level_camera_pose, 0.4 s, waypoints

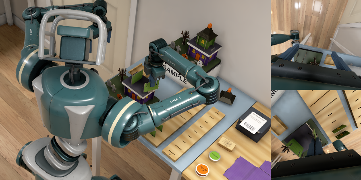R 180 1169 1209, 0 100 0, 40 0 -91, 2. L -71 1158 1440, 0 100 0, 69 0 72, 110. Base. Camera 1320, 6 71 70, 100 -9 0
R545792552500600500540500409002 L482789610500600500569500572110 B500500500

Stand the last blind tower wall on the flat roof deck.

R540791560500600500566500425000
